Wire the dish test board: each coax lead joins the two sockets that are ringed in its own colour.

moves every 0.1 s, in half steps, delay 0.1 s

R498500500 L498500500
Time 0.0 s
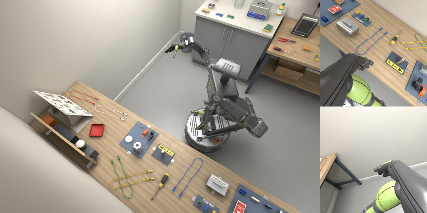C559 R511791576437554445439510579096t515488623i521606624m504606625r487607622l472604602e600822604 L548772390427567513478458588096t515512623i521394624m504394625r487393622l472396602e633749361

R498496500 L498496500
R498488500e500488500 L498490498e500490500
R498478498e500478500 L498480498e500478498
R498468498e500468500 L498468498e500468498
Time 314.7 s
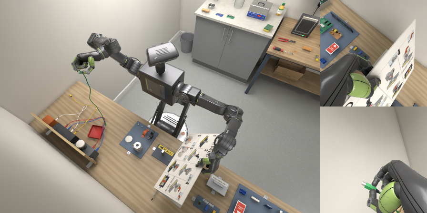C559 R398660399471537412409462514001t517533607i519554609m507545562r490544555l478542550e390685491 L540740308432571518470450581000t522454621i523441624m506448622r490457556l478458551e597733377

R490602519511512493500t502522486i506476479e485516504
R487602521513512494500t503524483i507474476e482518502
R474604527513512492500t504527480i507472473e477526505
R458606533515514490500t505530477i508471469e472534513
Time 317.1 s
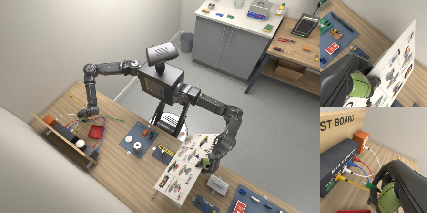C559 R335808408474595480416489553000t517536606i518557608m507545563r490544555l478542550e366737476 L540740307432571518469450581000t522454621i523441624m506448622r490457556l478458551e597733377

R486572468505504493500e516542438
R489562476503504494500e516536450
R494532487
hold
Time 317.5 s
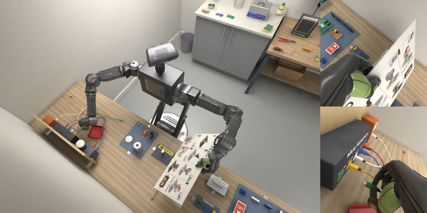C559 R332825401480597486418491556000t517536606i518557608m507545563r490544555l478542550e369746462 L540740308432571518470450581000t522454621i523441624m506448622r490457556l478458551e597733377

R500500502500500500500t504526480i508468470
Rt503523484i507470474m500501498r500500499l500500499
Rt502519487i506473478m500501497r500501498l500501498
Rt501515491i505476482
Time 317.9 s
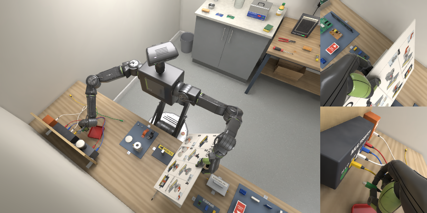C559 R331827401480597486418491557001t517536606i519557608m507546562r490544555l478542550e369747461 L540740308432571518470450581000t522454621i523441624m506448622r490457556l478458551e597733377

Rt501512493i504479485l501500500
Ri504480485m500499501r500500501
R500496502
hold
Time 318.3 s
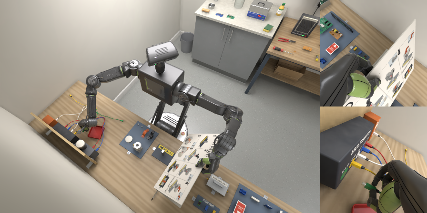C559 R331827400480597486418491557002t516533608i519554608m507546560r490544554l478543549e369747461 L540740307432571518470450581000t522454621i523441624m506448622r490457556l478458551e597733377

Rt501515491i504481486m500500501l500499501
R500498502
hold
hold
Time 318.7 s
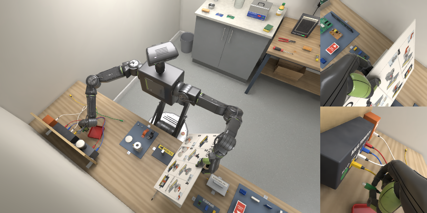C559 R331826400480597486418491557002t516533608i519554609m507545562r490544555l478542550e369747461 L540740308432571518470450581000t522454621i523441624m506448622r490457556l478458551e597733377

hold
hold
hold
R486498486502496498500
R472496470505492495500
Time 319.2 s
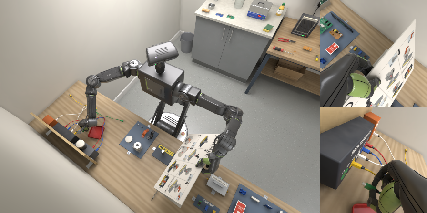C559 R331826400480597486418491556002t516533608i519554609m507545562r490544555l478542550e369747461 L540740308432571518470450581000t522454621i523441624m506448622r490457556l478458551e597733377

R470496466504494497500
R476496469502498498500
R483498478
R490496487
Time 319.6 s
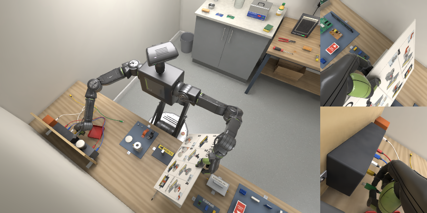C559 R325826392483598488416492553002t516533608i519554609m507545562r490544555l478542550e372749454 L540740307432571518469450581000t522454621i523441624m506448622r490457556l478458551e597733377

R493498495
R495498495500498500500
R495498493t502517490i505480484m500500501r500499500
R495498491t503520487i506478481
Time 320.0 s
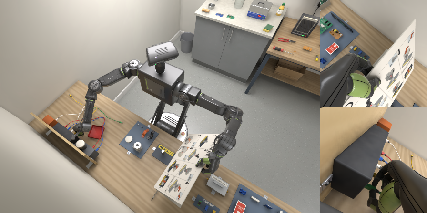C559 R324826391483598488415492553002t516533608i519554609m507545562r490544555l478542550e374750451 L540740308432571518470450581000t522454621i523441624m506448622r490457556l478458551e597733377

Rt503523484i506475477
Rt504526481i507473474
Rt505529478i508472471
Rt506531475i509470467
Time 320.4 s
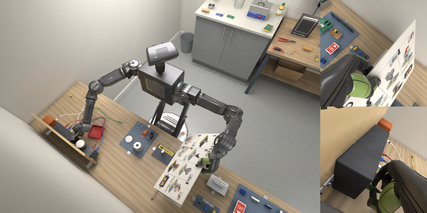C559 R324826391483598489416492553001t516534607i519555609m507545563r490543555l478542550e374751450 L540740308432571518470450581000t522454621i523441624m506448622r490457556l478458551e597733377

hold
R497496496t506530476
R493496493
R493494491
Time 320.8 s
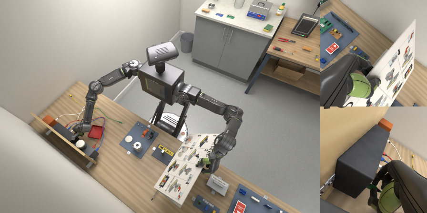C559 R324826390483598489415492553000t516535607i518557608m507545563r490543555l478542550e374751450 L540740308432571518470450581000t522454621i523441624m506448622r490457556l478458551e597733377

R493494491
R493496491
R493494491
hold
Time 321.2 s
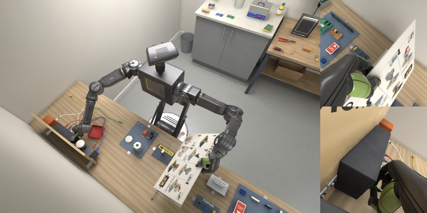C559 R323826389483598489415492553000t516536607i518557608m507545563r490543555l478542550e375751449 L540740308432571518470450581000t522454621i523441624m506448622r490457556l478458551e597733377

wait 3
R493494491
hold
Rt505523484i507473477
R495494495t501509495i502489494
R496494498t500499500i500501500
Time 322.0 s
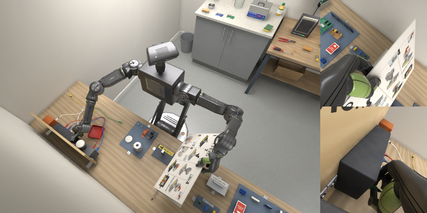C559 R323826389483598489416491553000t515535607i518556609m507545563r490543555l478542550e375752449 L541740308432571518470450581000t522454621i523441624m506448622r490457556l478458551e597733377

R498494498t500497500i500504500
Rt501495500i499506500
Rt501490501i498511499m500499505r500498504l501498502
R501494506t501493500i499508499m500498507r500499503l501498505
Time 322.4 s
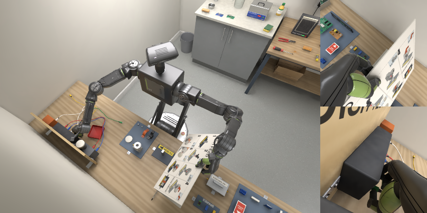C559 R323826388483598488415492552007t515531607i518561609m507545563r490543556l478542550e375751449 L540740307433571518469450581000t522454621i523441624m506448622r490457556l478458551e597733377

R508480515t502497499m500498507r500498507l500499504
R517468526m499500506r500499504l500499506e483468526
R527464540t501501500i500499500m499500504
R536466553m500500503r500500502l501500504
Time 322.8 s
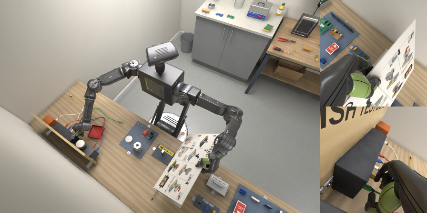C559 R326821392483598488415491553014t517526606i517568608m506543572r490540562l478539557e373747452 L540740308432571518470450581000t522454621i523441624m506448622r490457556l478458551e597734377

R536472553m500500502r500500502l501500502
R527480542r500500502
R515488524r500500502
R505496509r500500502
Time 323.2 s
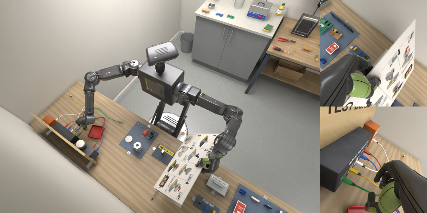C559 R332816401483598488415492553013t517527607i517567608m506543574r490540564l479539560e368742464 L540740308432571518470450581000t522454621i523441624m506448622r490457556l478458551e597733377

hold
hold
hold
Re500514502 Le500500500
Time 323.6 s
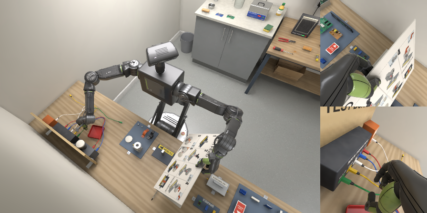C559 R333816401483598488415492553013t517527607i517567608m506543574r490540566l479539560e368741465 L540740307432571518470450581000t522454621i523441624m506448622r490457556l478458551e597733377

R500498502e498532512
Re498544514
R500500502e500548514
Re502550514
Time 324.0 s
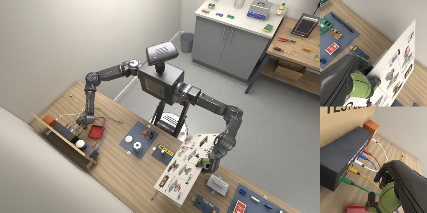C559 R333816401483598488415492553013t517527607i517567608m506543574r490540566l479539560e367747467 L540740308432571518470450581000t522454621i523441624m506448622r490457556l478458551e597733377

R500496502e505546511
Re505540507
Re507542505
R500498500e510546503
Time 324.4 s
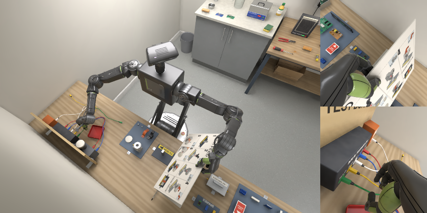C559 R333816401483598488416492553013t517527607i517567608m506543574r490540566l479539560e368757469 L540740308432571518470450581000t522454621i523441624m506448622r490457556l478458551e597734377

Re512546502
Re514544502
R500498502e516544500
Re518544498
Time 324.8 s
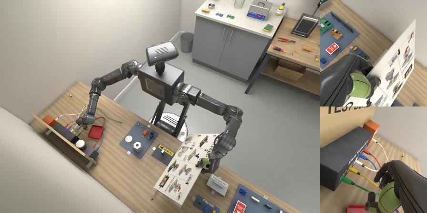C559 R332816401483598489416492553013t517527607i517567608m506543574r490540566l479539560e370766470 L540740308432571518470450581000t522454621i523441624m506448622r490457556l478458551e597733377

R502498500e519542496
Re521542495
hold
hold
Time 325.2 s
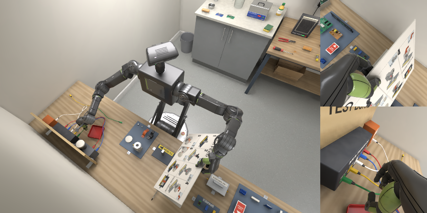C559 R333816401483598489416492553013t517527607i517567608m506543574r490540566l479539560e374775469 L540740308432571518470450581000t522454621i523441624m506448622r490457556l478458551e597734377

hold
hold
R525498513497480506500
R551498525497458510500
R572494537495440511500
